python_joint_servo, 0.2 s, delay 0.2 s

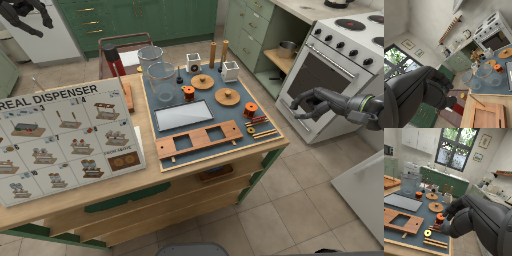R joints -15 62 26 129 76 -56 27, 447 -302 209, 21 45 -87, 96 5 26, 15, tips 13 25 104, 20 53 105, 5 53 105, -8 34 55, -18 33 50. L joints 114 73 -91 96 102 -52 -9, 571 330 383, 36 -11 -93, -79 50 -36, 16, tips 13 -25 105, 20 -53 105, 5 -54 106, -8 -34 55, -18 -33 50. Torso joints 779. Base. Head -2 52. Camera 126 -2 562, 61 -2 -79, -4 -100 0
right.servo_j([-0.263, 1.081, 0.461, 2.248, 1.321, -0.974, 0.475])
right.gripper.move(0.015)
right.move_thumb(0.013, 0.025, 0.104)
right.move_index(0.020, 0.053, 0.105)
right.move_middle(0.005, 0.053, 0.105)
right.move_ring(-0.008, 0.034, 0.055)
right.move_little(-0.018, 0.033, 0.050)
left.servo_j([1.987, 1.270, -1.592, 1.671, 1.781, -0.910, -0.154])
left.gripper.move(0.016)
left.move_thumb(0.013, -0.025, 0.105)
left.move_index(0.020, -0.053, 0.105)
left.move_middle(0.005, -0.054, 0.106)
left.move_ring(-0.008, -0.034, 0.055)
left.move_little(-0.018, -0.033, 0.050)
torso.move(0.779)
base.move(0.000, 0.000, 0.000)
head.move(-0.035, 0.911)

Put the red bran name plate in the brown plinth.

right.servo_j([0.207, 0.980, -0.039, 1.668, 1.679, -0.991, -0.031])
right.gripper.move(0.016)
right.move_index(0.020, 0.054, 0.106)
right.move_ring(-0.009, 0.034, 0.056)
right.move_little(-0.017, 0.033, 0.050)
left.servo_j([1.988, 1.270, -1.591, 1.671, 1.781, -0.911, -0.154])
left.gripper.move(0.017)
left.move_thumb(0.013, -0.024, 0.105)
left.move_middle(0.005, -0.053, 0.106)
